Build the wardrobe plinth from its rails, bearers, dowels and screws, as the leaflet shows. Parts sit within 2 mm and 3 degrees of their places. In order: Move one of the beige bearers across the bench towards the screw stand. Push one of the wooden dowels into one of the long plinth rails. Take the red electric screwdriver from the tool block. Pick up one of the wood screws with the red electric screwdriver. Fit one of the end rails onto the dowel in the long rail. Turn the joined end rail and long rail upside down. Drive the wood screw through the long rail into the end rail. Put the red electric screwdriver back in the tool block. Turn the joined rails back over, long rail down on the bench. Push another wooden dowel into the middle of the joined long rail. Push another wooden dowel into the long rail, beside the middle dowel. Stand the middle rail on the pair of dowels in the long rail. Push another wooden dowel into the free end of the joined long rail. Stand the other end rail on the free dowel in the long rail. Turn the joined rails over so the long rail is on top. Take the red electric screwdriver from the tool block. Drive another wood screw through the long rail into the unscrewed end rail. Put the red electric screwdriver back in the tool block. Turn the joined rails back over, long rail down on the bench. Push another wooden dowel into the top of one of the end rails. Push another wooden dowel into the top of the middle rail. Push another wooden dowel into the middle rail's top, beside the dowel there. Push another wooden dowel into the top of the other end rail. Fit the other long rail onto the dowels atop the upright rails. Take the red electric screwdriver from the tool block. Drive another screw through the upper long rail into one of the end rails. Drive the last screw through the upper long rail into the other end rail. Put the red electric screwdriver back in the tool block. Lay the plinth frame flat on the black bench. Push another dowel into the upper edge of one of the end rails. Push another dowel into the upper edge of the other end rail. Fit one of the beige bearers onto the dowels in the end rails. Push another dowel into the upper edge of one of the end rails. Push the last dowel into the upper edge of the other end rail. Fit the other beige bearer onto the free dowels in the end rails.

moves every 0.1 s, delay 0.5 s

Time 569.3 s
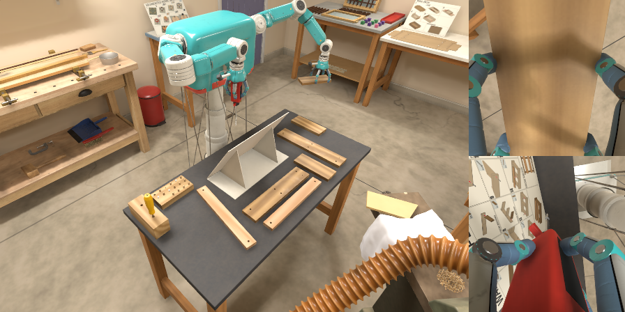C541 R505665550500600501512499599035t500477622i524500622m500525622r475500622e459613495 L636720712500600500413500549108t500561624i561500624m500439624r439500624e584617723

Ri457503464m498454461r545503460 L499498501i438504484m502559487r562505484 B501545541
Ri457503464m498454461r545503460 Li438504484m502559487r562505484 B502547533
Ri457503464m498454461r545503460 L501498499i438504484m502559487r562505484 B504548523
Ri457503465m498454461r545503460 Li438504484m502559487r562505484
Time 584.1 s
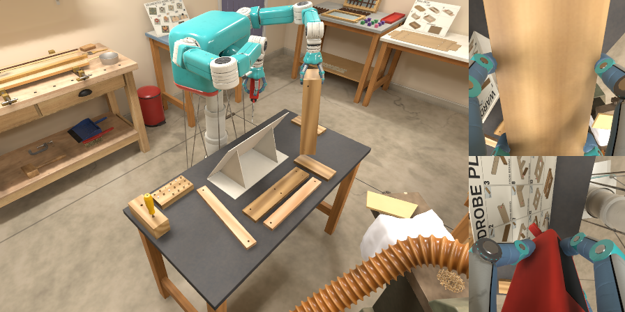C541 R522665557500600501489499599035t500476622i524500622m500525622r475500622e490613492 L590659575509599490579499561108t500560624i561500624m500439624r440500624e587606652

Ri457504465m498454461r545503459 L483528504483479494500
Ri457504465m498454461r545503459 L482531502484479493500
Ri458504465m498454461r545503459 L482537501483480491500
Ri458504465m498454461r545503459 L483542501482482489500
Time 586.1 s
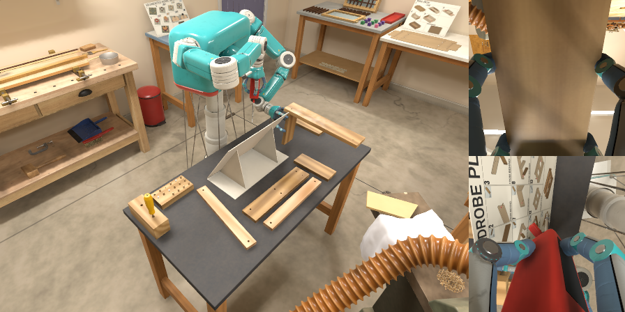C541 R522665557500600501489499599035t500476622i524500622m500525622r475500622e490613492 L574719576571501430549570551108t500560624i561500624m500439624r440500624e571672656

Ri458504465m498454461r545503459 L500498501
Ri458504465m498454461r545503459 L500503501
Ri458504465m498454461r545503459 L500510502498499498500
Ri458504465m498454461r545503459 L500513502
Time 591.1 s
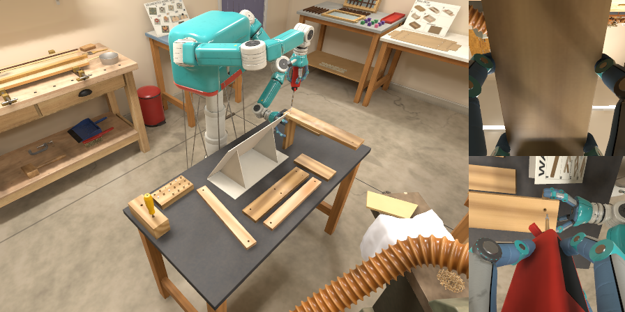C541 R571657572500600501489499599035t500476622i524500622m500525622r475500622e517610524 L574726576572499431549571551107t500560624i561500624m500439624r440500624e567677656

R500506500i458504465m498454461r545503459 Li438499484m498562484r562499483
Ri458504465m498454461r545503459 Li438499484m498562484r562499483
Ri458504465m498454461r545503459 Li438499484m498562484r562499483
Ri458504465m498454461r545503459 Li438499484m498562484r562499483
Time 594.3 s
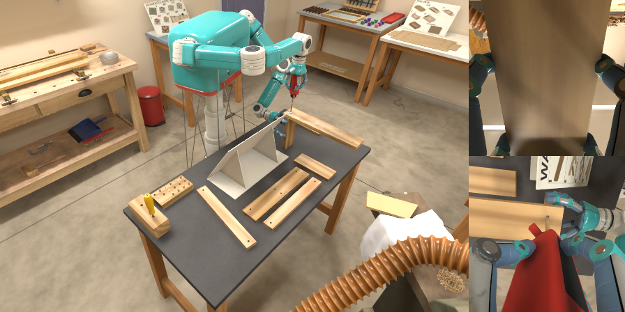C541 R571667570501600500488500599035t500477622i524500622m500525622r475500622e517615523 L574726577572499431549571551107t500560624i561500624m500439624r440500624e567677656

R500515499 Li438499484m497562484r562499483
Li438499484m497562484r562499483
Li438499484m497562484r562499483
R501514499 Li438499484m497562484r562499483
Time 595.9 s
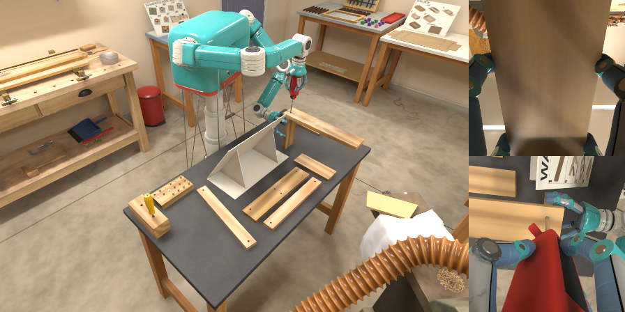C541 R571668570500600500488500599035t500477622i524500622m500525622r476500622e517616523 L574726577572499431549571551107t500560624i561500624m500439624r440500624e567677656

Li438499484m497562484r562499483
R501514499 Li438499484m497562484r562499483
R501515499 Li438499484m497562484r562499483
Li438499484m497562484r562499483
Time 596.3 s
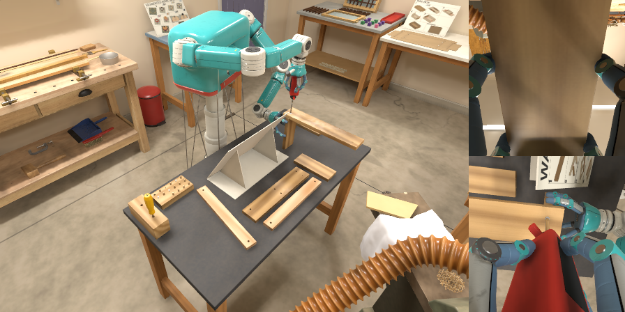C541 R571668570501600500487500599035t500477622i524500622m500525622r475500622e517616523 L574726577572499431550571551107t500560624i561500624m500439624r440500624e567677656

Li438499484m497562484r561499483
R501515499 Li438499484m497562484r561499483
Li438499484m497562484r561499483
Li438499484m497562484r561499483
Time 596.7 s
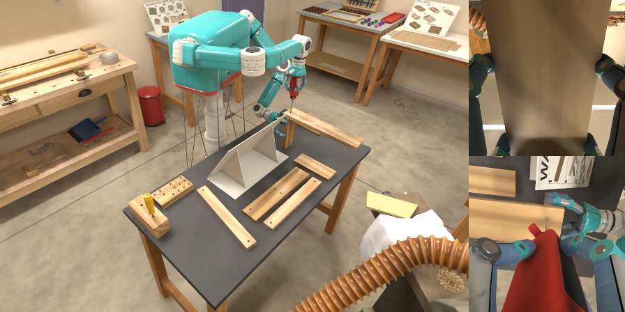C541 R571669570501600500487500599035t500477622i524500622m500525622r475500622e517616523 L574726577572499431550571551107t500560624i561500624m500439624r440500624e567677656

Li438499484m497562484r561499483
Li438499484m497562484r561499483
Li438499484m497562484r561499483
Li438499484m497562484r561499483
Li438499484m497562484r561499483
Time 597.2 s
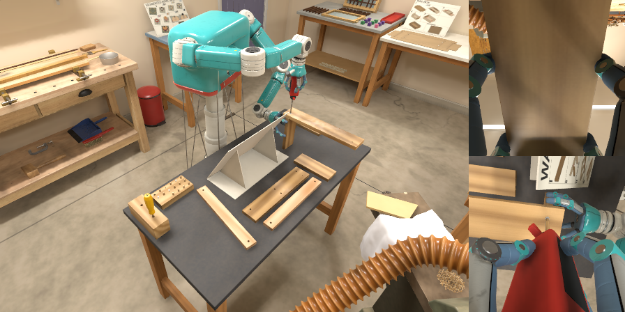C541 R571669570500600500486500599035t500477622i524500622m500525622r476500622e517616523 L574726577572499430550570551107t500560624i561500624m500439624r440500624e567677656

Li438499484m497562484r561499483
Li438499484m496562484r561499483
R501513499 Li438499484m496562484r561499483
R501505499 Li438499484m496562484r561499483
R501494499 Li438499484m496562484r561499483
R501484499 Li438499484m496562484r561499483
R500477500 Li438499484m496562484r561499483
R499483500 Li438499484m496562484r561499483
Li438499484m496562484r561499483
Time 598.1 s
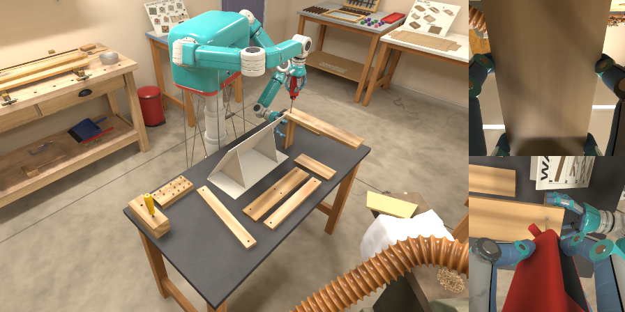C541 R571669570500600500486500599035t500477622i524500622m500525622r475500622e517616523 L574726577572499430550571551107t500560624i561500624m500439624r440500624e567677656

Li438499484m496562484r561499483
Li438499484m496562484r561499483
Li438499484m496562484r561499483
Li438499484m496562484r561499483
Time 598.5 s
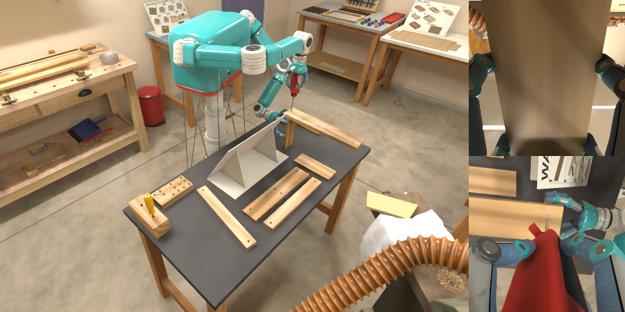C541 R571663570500600501489499599035t500477622i524500622m500526622r475500622e517613523 L574726576572500431549570551107t500560624i561500624m500439624r440500624e567677656

Re501508500 Li438499484m496562484r561499483
R500499501e502517501 Li438499484m496562484r561499483
Re503525502 Li438499484m496562484r561499483
R499498501e502527503 Li438499484m496562484r561499483
Re502527505 Li438499484m496562484r561499483e496503496
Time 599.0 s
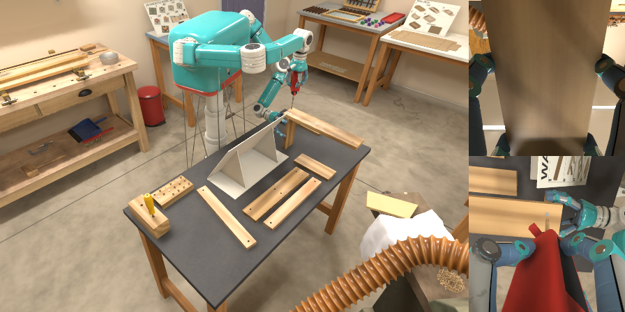C541 R571662570501600501489499599035t500477622i524500622m500526622r475500622e517613523 L574726576572499431549571551107t500560624i561500624m500439624r440500624e567677656

Re502529508 Li438499484m496562484r561499483
Re502521508 Li438499484m496562484r561499483
Li438499484m496562484r561499483
Li438499485m496562485r561499484
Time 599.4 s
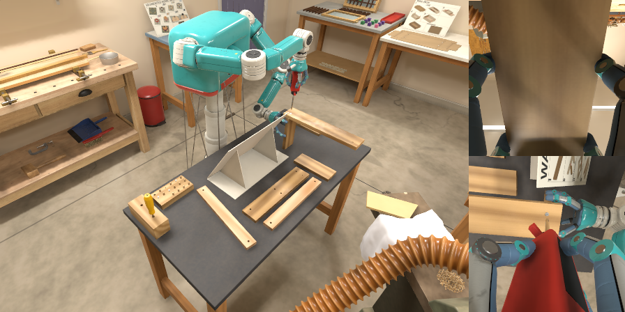C541 R571662570501600501489499599035t500477622i524500622m500526622r475500622e518622523 L574726576572499431549571551107t500560624i561500624m500439624r440500624e567677656

Li438499485m496562485r561499484
Li438499484m496562484r561499483
Li438499484m496562484r561499483
R494497497 Li438499485m496562485r561499484
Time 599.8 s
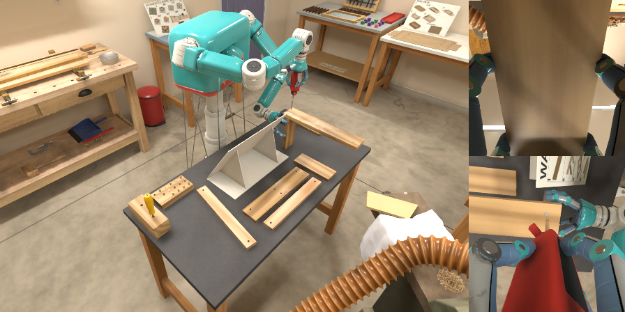C541 R571662570501600501489499599035t500477622i524500622m500526622r475500622e518631526 L574726576572499431549571551107t500560624i561500624m500439624r440500624e567677655

R484493489500501500500e491494480 Li438499485m496562485r561499484
R473488479500503500500e483481464 Li438499485m496562485r561499484
R461483471500505500500e474468453 Li438499485m496562485r561499484
R453481466501506501500e463462448 Li438499485m496562485r561499484
R448479463501506501500e457468451 Li438499485m496562485r561499484
R446481463501507501500e455485457 Li438499485m496562485r561499484
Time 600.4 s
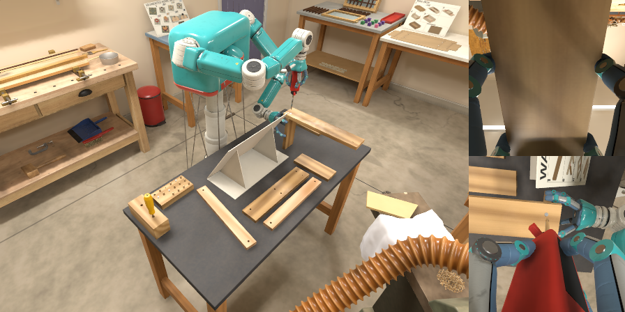C541 R569662569501600501489499599035t500477622i524500622m500526622r475500622e516630522 L574726576572499431549571551107t500560624i561500624m500439624r440500624e567677655

R446483463500507501500e452495461 Li438499485m496562485r562499484
R447485461500506501500 Li438499485m496562485r562499484
R446489461500506501500 Li438499485m496562485r561499484
R446492461500506500500 Li438499485m496562485r562499484
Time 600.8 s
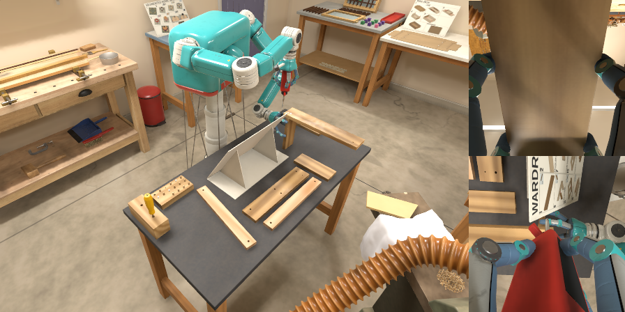C541 R555657559501600501495499600035t500477622i524500622m500526622r475500622e507619507 L574726576572500431549570551107t500560624i561500624m500439624r440500624e567677655

R446495461501507500500 Li438499485m496562485r562499484
R445498461501507501500 Li438499485m496562485r562499484
R445500460500506501500 Li439499485m496561485r562499484
R447501461500506500500 Li439499485m496561485r562499484
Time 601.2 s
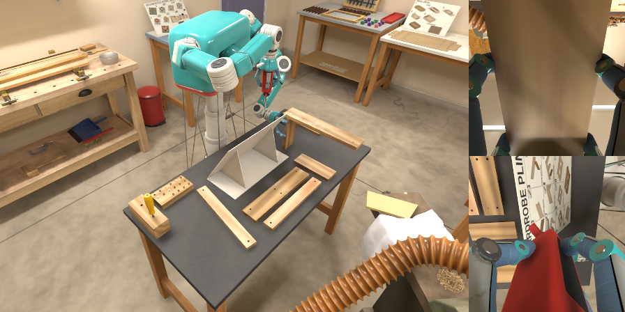C541 R528650540501600501506499600035t500477622i524500622m500526622r475500622e478614486 L574726576572499431549570551107t500560624i561500624m500439624r440500624e567677655

R450503464500506500500 Li439499485m496561485r562499484
R453505465499506500500 Li439499485m496561485r562499484
R455506466499506500500 Li439499485m496561485r562499484
R454507467499505500500 Li439499485m496561485r562499484
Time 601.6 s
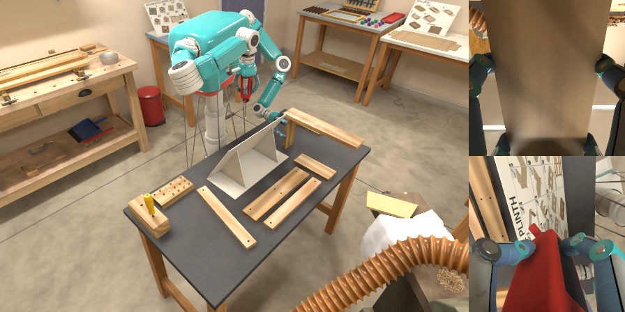C541 R504649524501600501516499599035t500477622i524500622m500526622r475500622e444610480 L574726576572499431549570551107t500560624i561500624m500439624r440500624e567677655

R452509465499505500500 Li439499485m496561485r562499484
R449512463499506500500 Li439499485m496561485r562499484
R447515461499506500500 Li439499485m496561485r562499484
R447517462499506501500 Li439499485m496561485r562499484
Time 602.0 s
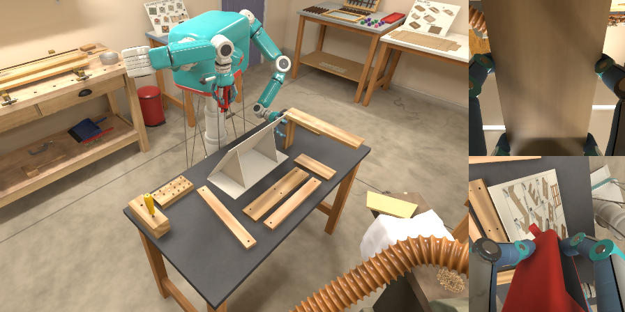C541 R485651511501600501523499597035t500477622i524500622m500526622r475500622e416599489 L574726576572499431549570551107t500560624i561500624m500439624r440500624e567677655

R448519463499506501500e490496518 Li439499485m496561485r562499484
R449521463499506501500e493501508 Li439499485m496561485r562499484
R450524464499506501500e497504500 Li439499485m496561485r561499484
R450527465499506501500e499506494 Li439499485m496561485r561499484
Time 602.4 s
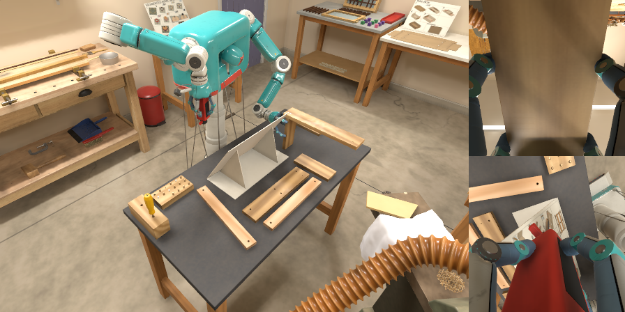C541 R461658494501600501533499595035t500477622i524500622m500526622r475500622e395580517 L574726576572499431549570551107t500560624i561500624m500439624r440500624e567677655

R452529467500505501500e501510488 Li439499485m496561485r562499484
R452531467500505501500e502514483 Li439499485m496561485r561499484
R453531467499505501500 Li439499485m496561485r561499484
R455531467499505501500 Li439499485m496561485r561499484
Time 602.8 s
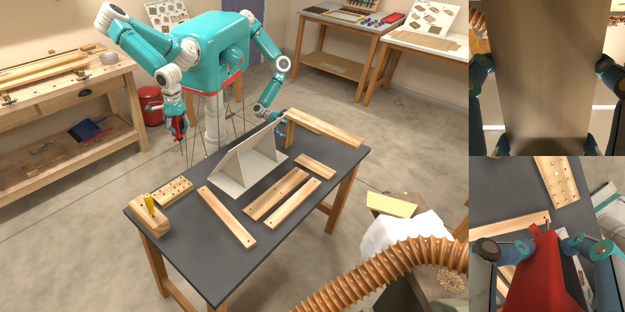C541 R439667478501600501541499591035t500477622i524500622m500526622r475500622e392580521 L574726576572499431549570551107t500560624i561500624m500439624r440500624e567677655

R462533473500504501500 Li439499485m496561485r561499484
R472536479500503501500 Li439499485m496561485r561499484
R484533487499502501500 Li439499485m496561485r561499484
R494528494 Li439499485m496561485r561499484
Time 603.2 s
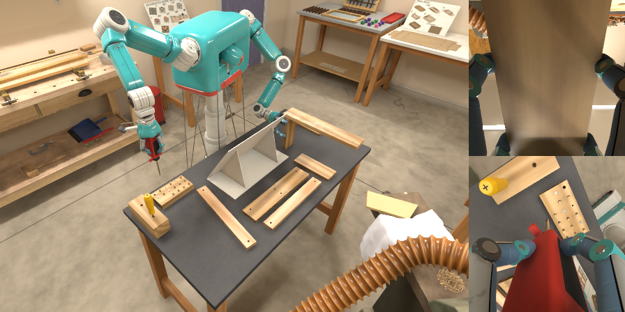C541 R417681464501600501549498587035t500477622i524500622m500526622r475500622e393585515 L574726576572499431549570551107t500560624i561500624m500439624r440500624e567677655

R500517499 Li439499485m496561485r561499484
R501506500 Li439499485m496561485r561499484
Li439499485m496561485r561499484
Li439499485m496561484r561499483
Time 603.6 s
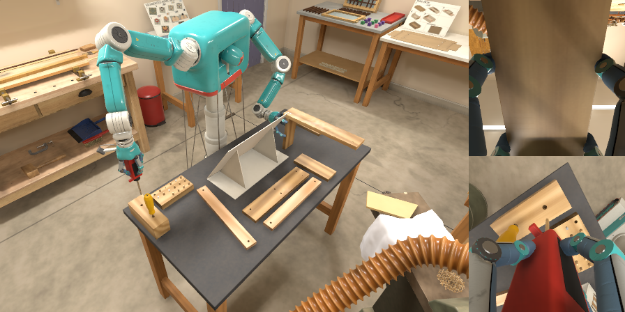C541 R402697453501600501554499584035t500477622i524500622m500526622r475500622e397594504 L574726576572499431549570551107t500560624i561500624m500439624r440500624e567677655

Li439499485m496561484r561499483
Li439499485m496561485r561499484
R501498501 Li439499485m496561485r561499484
R502498501 Li439499485m496561484r561499483
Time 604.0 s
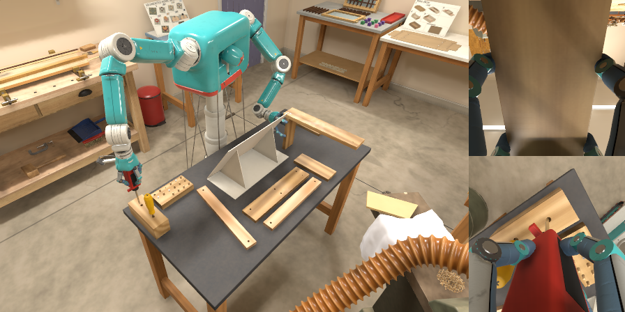C541 R401703452501600500554499584035t500477622i524500622m500526622r475500622e399597501 L574726576572499431549570551107t500560624i561500624m500439624r440500624e567677655

R501498501 Li439499485m496561484r561499483
Li439499485m495561484r561499483
Li439499485m495561484r561499483
Li439499485m495561484r561499483
R501498500 Li439499485m495561484r561499483
R502500501 Li439499485m495561484r561499483
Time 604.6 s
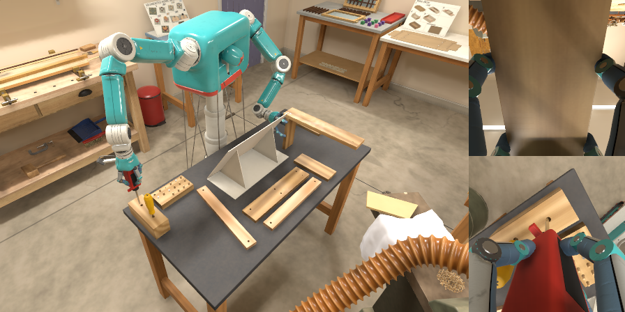C541 R402703453501600500554500584035t500477622i524500622m500526622r475500622e399596501 L574726576572499431549570551107t500560624i561500624m500439624r440500624e567677655

R503502501 Li439499485m495561484r561499483
R503503502501500500500 Li439499485m495561484r561499483
R502503501 Li439499485m495561484r561499483
R501504500 Li439499485m495561484r561499483
R500506500 Li439499485m495561484r561499483
R500507500 Li439499485m495561484r561499483
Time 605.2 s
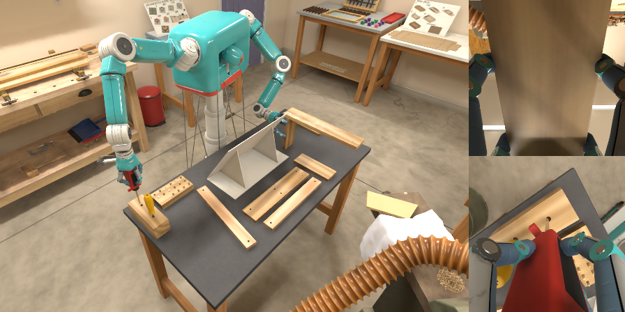C541 R402704453501600500554499584035t500477622i524500622m500526622r475500622e399597501 L574726576572499431549570551107t500560624i561500624m500439624r440500624e567677655

R500505500 Li439499485m495561484r561499483
Li439499485m495561484r561499483
R500499501 Li439499485m495561484r561499483
Li439499485m495561484r561499483
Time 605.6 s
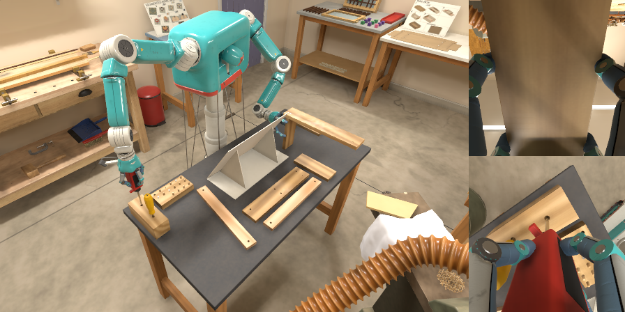C541 R403707453501600501554499584035t500477622i524500622m500526622r475500622e400598499 L574726576572499431549570551107t500560624i561500624m500439624r440500624e567677655

Li439499486m495561485r561499484
R500500500 Li439499486m495561485r561499484
R500507500 Li439499486m495561485r561499484
R501514500 Li439499485m495561484r561499483
